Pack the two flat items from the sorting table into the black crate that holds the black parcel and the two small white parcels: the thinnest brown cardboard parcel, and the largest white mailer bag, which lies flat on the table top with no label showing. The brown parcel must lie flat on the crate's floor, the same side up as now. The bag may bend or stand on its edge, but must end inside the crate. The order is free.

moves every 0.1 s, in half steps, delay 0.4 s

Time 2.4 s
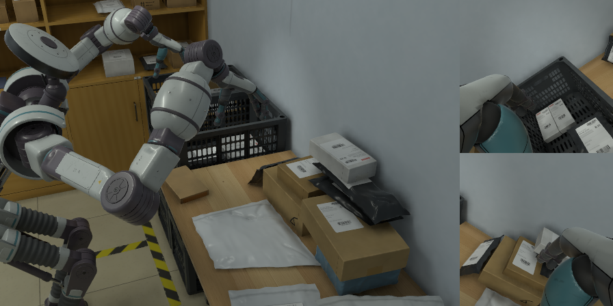C531 R506667586500600500594500534119t521486652i530630654m506630655e435679497 L440678718501600500406501466119t522514652i530370654m506370654e345668791

hold
R500496500 L500496500e508508499
R498484500e505496507 L498484500e517512496
R498470500e508492511 L498472500e519508495
R498460500500500500500e506480513 L498460500e522502491
R500448500e504466511 L500448498e524490489
R498446500e504462513 L500446498e522484489
R498448500e503462509 L500450500e518480490
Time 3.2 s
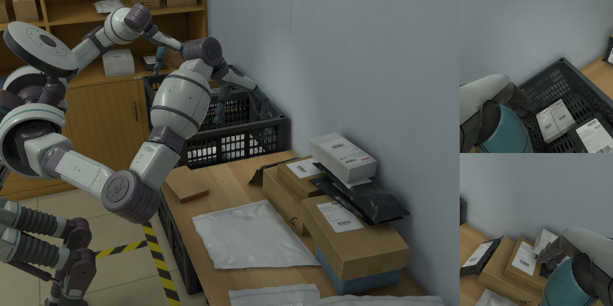C531 R506664586500600500594500534119t521486652i530630654m506630655e435678497 L439675718501600500406501466119t522514652i530370654m506370654e347669791

R500458500e501466506 L500460500e511480492
R502460500e501464506 L500460500502500498500e511478492
R502464500e499468504 L502464500e509480493
R500466500e498470502 L500466500500500500500e507480493
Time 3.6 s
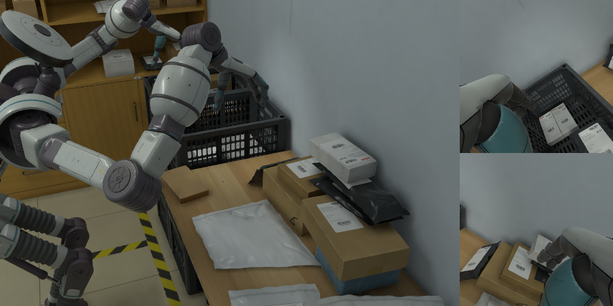C531 R505653585500600500594500534119t521486652i530630654m506630655e437672500 L439664718501600499406501466119t522514652i530370654m506370654e352667789

R500462500500500498500e498466502 L500462500e507476493
R500462500e498466502 L500462500e507476493
R500462500e499466504 L500462500e509478491
R500460500e499462504 L500460500e509478491
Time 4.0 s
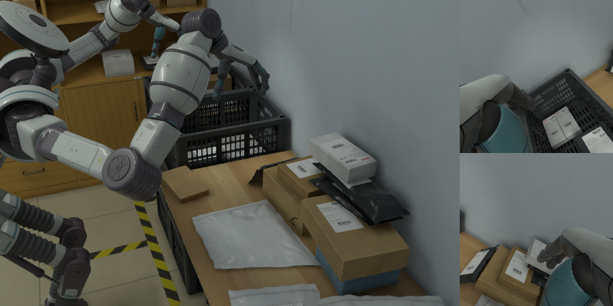C531 R506644585500600500594500534119t521486652i530630654m506630655e437664502 L439656718502600500406502466119t522514652i530370654m506370654e354663787

R500460500e499460504 L502460500e512476490
R500468500e499466504 L502468500e512484490
R502474502e498470502 L500476500e510488489
R504486503500500502500e496476499 L502484500e507496491
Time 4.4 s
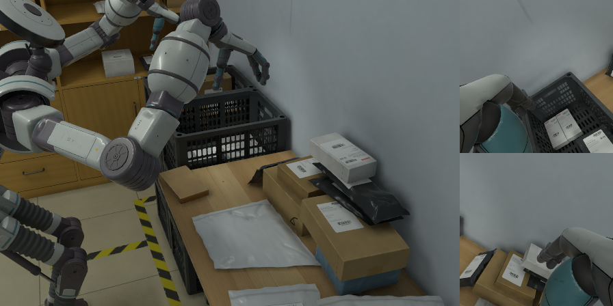C531 R506635585501600500594499534119t521486652i530630654m506630655e437657502 L439647718502600500406501466119t522514652i530370654m506370654e356658785

L502496500500500502500e509510493
R502502500
hold
hold
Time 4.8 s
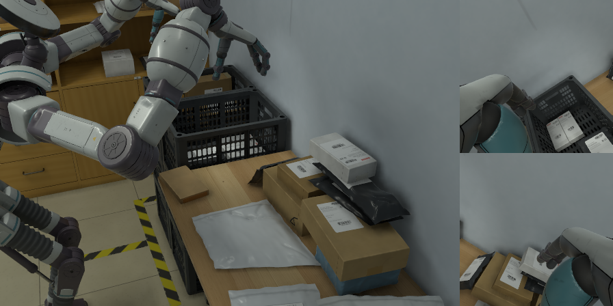C531 R506629586500600500594500534119t521486652i530630654m506630655e436649503 L439640718501600500406501466119t522514652i530370654m506370654e357654783

hold
hold
L500500500e482476510
Le467458517
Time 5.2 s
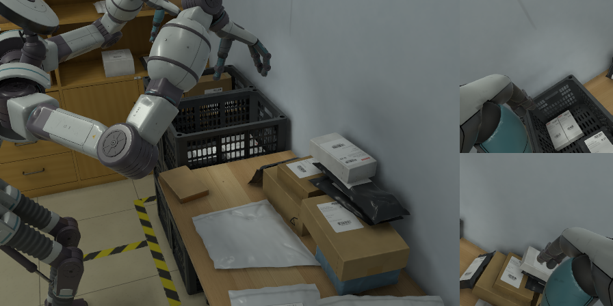C531 R506629586499600500594501534119t521486652i530630654m506630655e436648503 L440641718500600499406500466119t522514652i530370654m506370654e359655782

Le463450517
Le463450515
Le464450513
Le466458511
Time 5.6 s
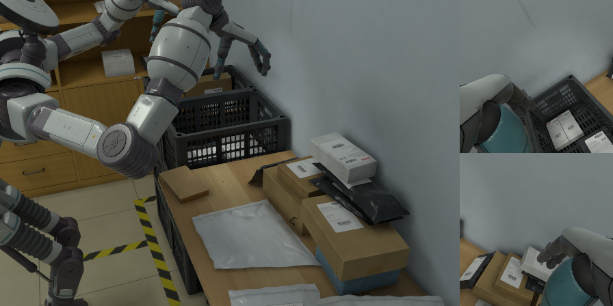C531 R506629586499600500594501534119t521486652i530630654m506630655e436648503 L440641718500600500406500466119t522514652i530370654m506370654e357653783

Re500498500 Le465454507
Re502500502 Le467454507
Le471458504
Le471454502
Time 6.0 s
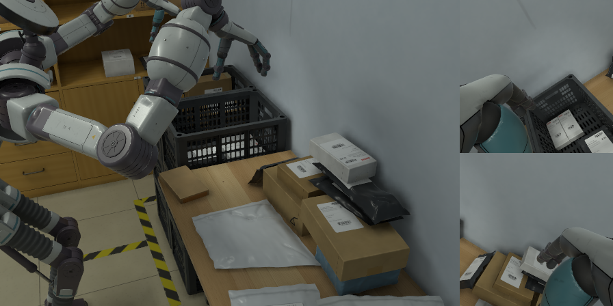C531 R506629586499600500594501534119t521486652i530630654m506630655e436648503 L439641718500600500406500466119t522514652i530370654m506370654e350643786

Le471458502
Le474460500
Le472460500
Le472458498
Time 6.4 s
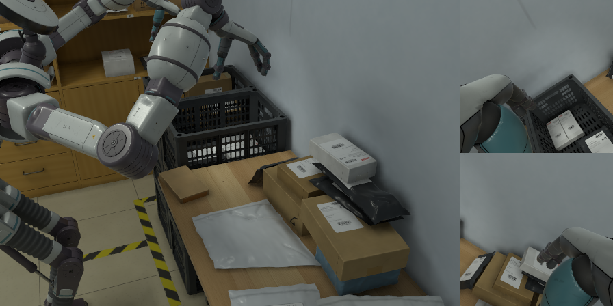C531 R506629586500600500594500534119t521486652i530630654m506630655e436648503 L440640718500600500406500466119t522514652i530370654m506370654e344633787

Le474458496
Le474460496
Le474462496
Le477460493
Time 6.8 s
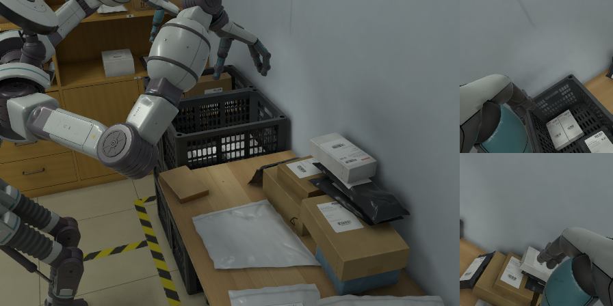C531 R506629586499600500594501534119t521486652i530630654m506630655e436648503 L440641718500600500406500466119t522514652i530370654m506370654e338624787

Le475458492
Le477460491
Le479460489
Le481466491
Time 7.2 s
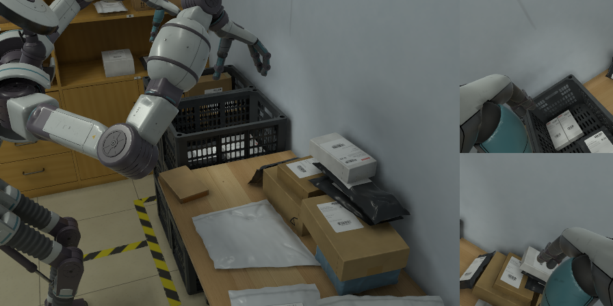C531 R506629586499600500594500534119t521486652i530630654m506630655e436648503 L440640718500600500406500466119t522514652i530370654m506370654e333615786

hold
hold
hold
R500500500
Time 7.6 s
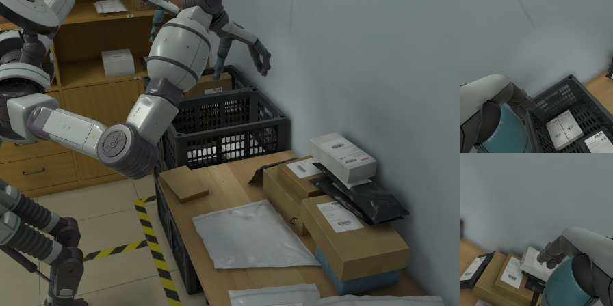C531 R506629586499600500594500534119t521486652i530630654m506630655e436648503 L440640718500600500406500466119t522514652i530370654m506370654e328606784

L500500500
Li500499500
Lt500505498i500493497m500497498
Lt496515493i500484491m500488493
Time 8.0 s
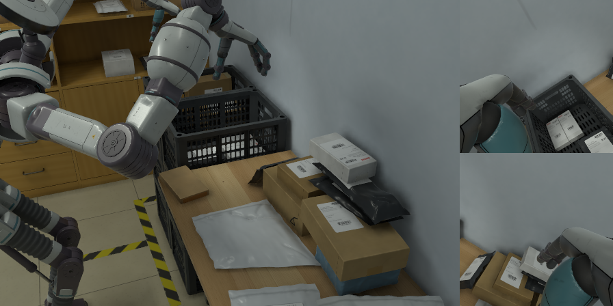C531 R506629586499600500594501534119t521486652i530630654m506630655e436648503 L440640718501600500406500466119t522514652i530370654m506370654e327604783

Lt501524486i500476485m500481488
Lt502524483i500476480m500480485
Lt500515487m500482485
Lt499507491i500493491m500489489
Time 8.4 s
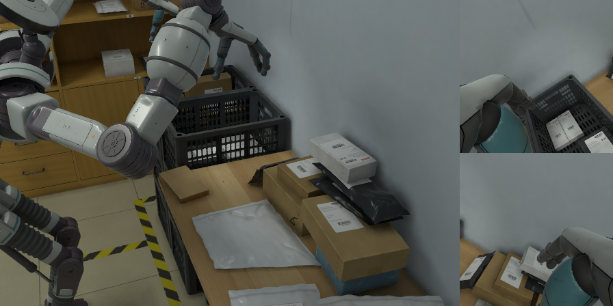C531 R506629586500600500594500534119t521486652i530630654m506630655e436648503 L440640718501600500406500466119t521516651i530368653m506368653e327604783

Li500498497m500494494
hold
L501504496t500498501i500502502m500502502
L507522483500500502500t500494504i500506505m500506506e526516500
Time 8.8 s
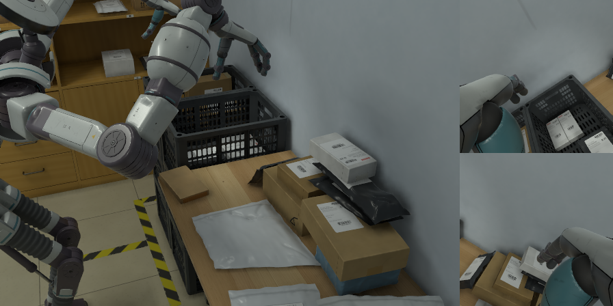C531 R506629586500600500594500534119t521486652i530630654m506630655e436648503 L440640718501600500406500466119t521543633i530341632m506344635e327604783

L515542468501498504500t500492509i500509509m500509509e557536500
L523564453503498507500t500489510i500510510m500510510e574536495
L529578444503498509500t500489509i500511509m500511509e575514483
L528582437501496508500t500491505i500506504m500505504e577502473
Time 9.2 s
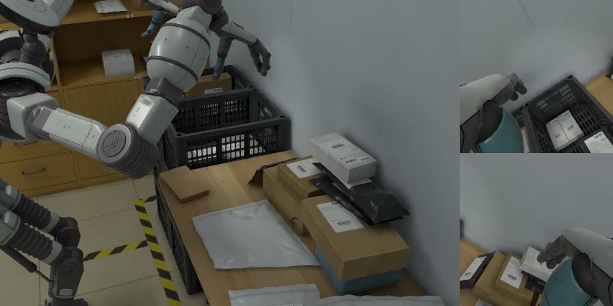C531 R506629586500600500594500534119t521486652i530630654m506630655e436648503 L440641717501600500406500466119t521543631i530342632m506342633e327604783

L526580433501496506500t501496503i500502501m500501500e579502469
L524580431501498506500t500502498i500504502m500502500e580504467
L523580429501498504500t500508495i500501501m500502501e580508463
L523578429500496502500t500503498i500501502m500502502e579512461
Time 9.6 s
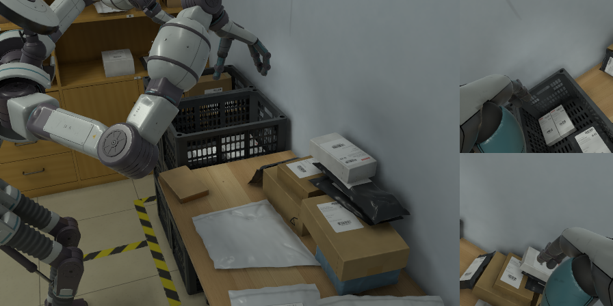C531 R506629586500600500594501534119t521486652i530630654m506630655e436648503 L444653708496600501407496464119t521532641i530353642m506353644e341609782

L523576427t500497501e577514459
L520572422500498498500t500497501i500501500e580518453
L516572419500498498500t500497501i500501500e581520447
L516570419498498498500t500498502i500502501m500501501e577522445
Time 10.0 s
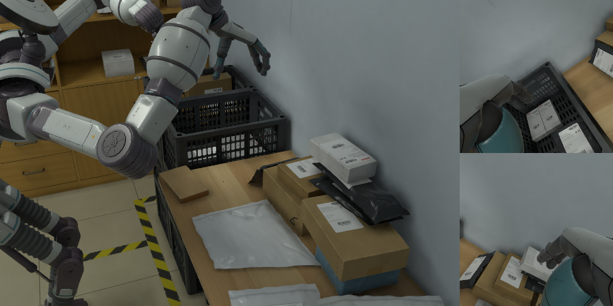C531 R506629586499600500594501534119t521486652i530630654m506630655e436648503 L450673691491600502408492462119t521533641i530357645m506356646e359610775

L518568420499496496500t500492504i500507503m500504501e575524442
L516568418499498494500t500500501i500499500m500500499e574528438
L514568417499498494500t500501499m500499499e573532432
L514568417499498494500t500503499i500496498e569536433
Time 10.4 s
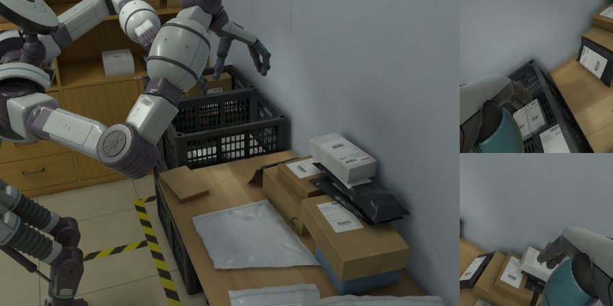C531 R506629586500600500594500534119t521486652i530630654m506630655e436648503 L454689674491600502409492460119t521528643i530358646m506357647e377614764

L517566416499498494500e567540427
L514568417499498496500e564544423
L514568417499498496500e560542422
Re500502500 L514572421499496494500e554548423
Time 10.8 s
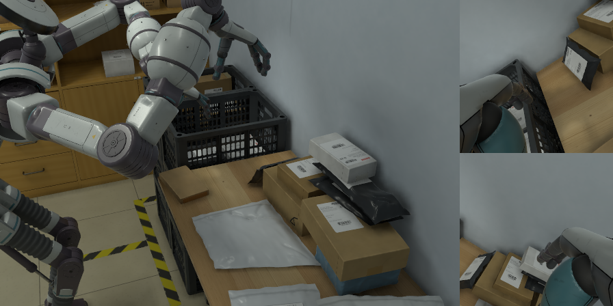C531 R506629586499600500594501534119t521486652i530630654m506630655e436648503 L458704656494600501410495458119t522526644i530358646m506357646e393619751

L513574425499496494500e547552426
L510584435499496496500e541560429
L508590445499496496500e534564436
L504594456500496498500e526566445
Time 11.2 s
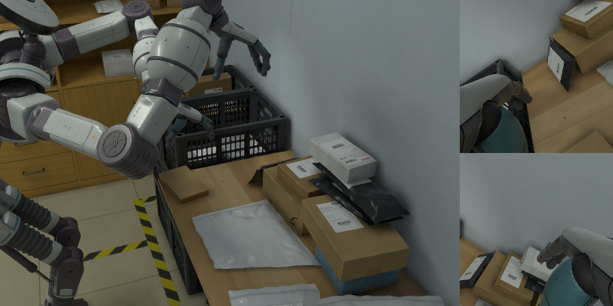C531 R506629586499600500594501534119t521486652i530630654m506630655e436648503 L462719638497600500410497456119t521527644i530357646m506357646e407628734

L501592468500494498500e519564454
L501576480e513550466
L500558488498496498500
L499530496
